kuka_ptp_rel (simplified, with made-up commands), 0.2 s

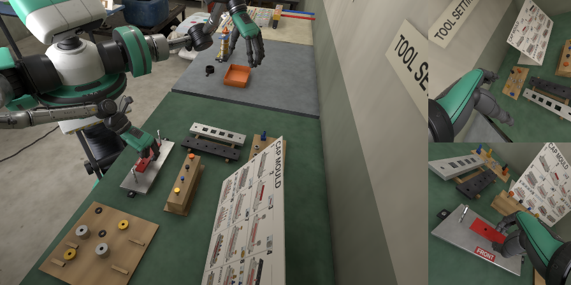R joints 113 23 -110 127 53 -58 82, 367 78 56, 0 1 -100, 79 61 1, 24, tips 15 28 124, 23 67 125, 6 67 126, -10 43 56, -22 42 51. L joints 21 87 34 103 90 -100 12, 401 461 350, 0 0 -100, -100 0 0, 96, tips 15 12 123, 21 -106 124, 4 -106 125, -13 -107 122, -28 -104 102. Torso joints 229. Base. Camera 968 -104 702, -56 46 -70, 60 80 4

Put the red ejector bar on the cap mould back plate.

R: PTP_REL {A1 -0.14, A2 0.02, A3 -0.16, A4 -0.24, A5 0.20, A6 0.50, A7 -0.70}
R: GRIP(9.1)
